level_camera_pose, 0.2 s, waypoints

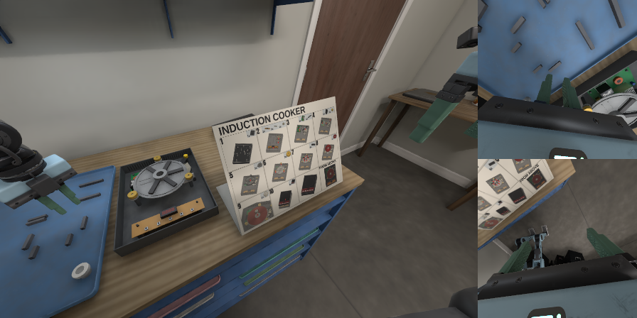R 380 151 250, 0 100 0, 99 0 13, 110. L -439 354 233, 0 100 0, 46 0 89, 21. Base. Camera 1306, 0 65 76, 100 0 0
R595538313500600500599500513110 L390589308500600500546500589021 B500500500

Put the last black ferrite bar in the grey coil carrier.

R595538312 L384588302499600500531500595021
